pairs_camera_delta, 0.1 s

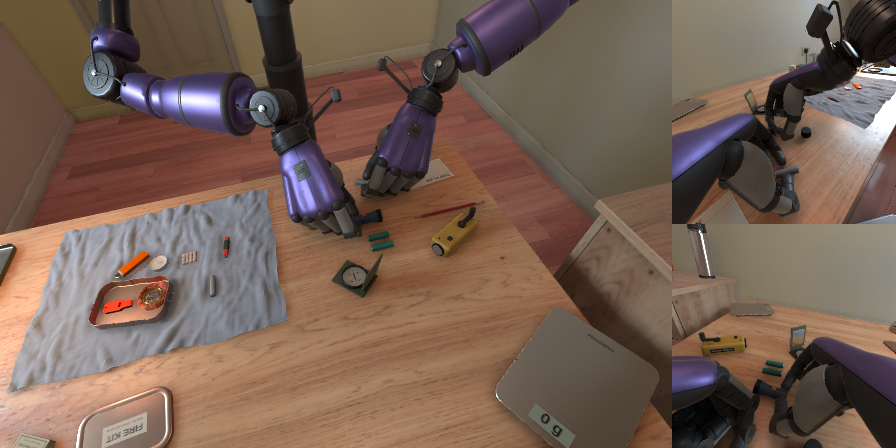R 51 -3 872, 51 52 68, 10 75 -65, 6, tips 30 59 195, 31 103 198, 11 79 109, -18 74 98, -39 73 89. L 82 -111 963, -41 52 75, 17 -76 62, 9, tips 30 -57 195, 30 -108 197, 11 -76 127, -17 -70 114, -37 -69 103. Camera 672, -7 -64 -76

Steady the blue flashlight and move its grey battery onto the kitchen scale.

R: position x=+0 y=+0 z=+0 grip=-6 thumb thumb_x=+0 thumb_y=+6 thumb_z=-2 index index_x=+1 index_y=-7 index_z=-3 middle middle_x=+0 middle_y=+0 middle_z=+0 ring ring_x=+0 ring_y=+1 ring_z=+0 little little_x=+1 little_y=+0 little_z=+0 | L: position x=+0 y=+0 z=+0 grip=+1 thumb thumb_x=+0 thumb_y=+0 thumb_z=+1 index index_x=+0 index_y=+1 index_z=+1 middle middle_x=+0 middle_y=+0 middle_z=+2 ring ring_x=+0 ring_y=+0 ring_z=+2 little little_x=+0 little_y=+1 little_z=+1
